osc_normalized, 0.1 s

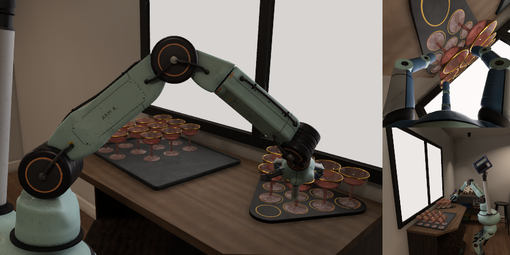R 553 -299 124, 62 34 -71, 62 33 71, 89, tips 0 -32 147, 53 31 147, -55 32 147. Base. Camera -383 -818 581, 67 69 -28, 72 -70 2

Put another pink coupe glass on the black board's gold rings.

[-0.021, 0.104, 0.060, -0.002, 0.006, 0.003, -0.26, 0.000, 0.000, 0.000, 0.000, 0.000, 0.000, 0.000, 0.000, 0.000, 0.000, 0.000, 0.000]
